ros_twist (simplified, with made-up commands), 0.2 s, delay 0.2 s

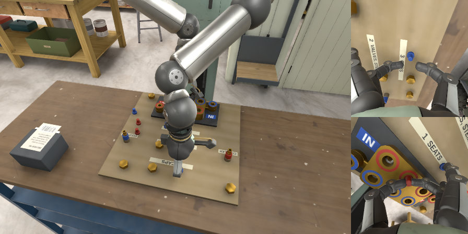R 420 20 59, 2 -2 -100, 78 -63 3, 7, tips 0 -14 128, 23 79 145, 0 10 130, -23 80 145. L 672 61 56, -3 -1 -100, 100 6 -3, 23, tips 0 21 129, 23 -102 129, 0 -19 131, -23 -102 129. Base. Camera 1013 140 618, -68 -18 -71, -24 97 -2

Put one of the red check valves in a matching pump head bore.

right_twist: {linear: {x: 0.000, y: 0.000, z: 0.000}, angular: {x: 0.00, y: 0.00, z: 0.00}}
right_gripper: {position: 0.008}
right_thumb: {thumb_x: 0.000, thumb_y: -0.010, thumb_z: 0.005}
right_index: {index_x: 0.000, index_y: 0.005, index_z: 0.000}
right_middle: {middle_x: 0.000, middle_y: 0.015, middle_z: 0.005}
right_ring: {ring_x: 0.000, ring_y: 0.005, ring_z: 0.000}
left_twist: {linear: {x: 0.001, y: -0.005, z: -0.064}, angular: {x: 0.00, y: 0.00, z: 0.00}}
left_gripper: {position: 0.024}
left_thumb: {thumb_x: 0.000, thumb_y: 0.000, thumb_z: 0.000}
left_index: {index_x: 0.000, index_y: 0.000, index_z: 0.000}
left_middle: {middle_x: 0.000, middle_y: 0.000, middle_z: 0.000}
left_ring: {ring_x: 0.000, ring_y: 0.000, ring_z: 0.000}
cmd_vel: {linear: {x: 0.000, y: 0.000}, angular: {z: 0.00}}
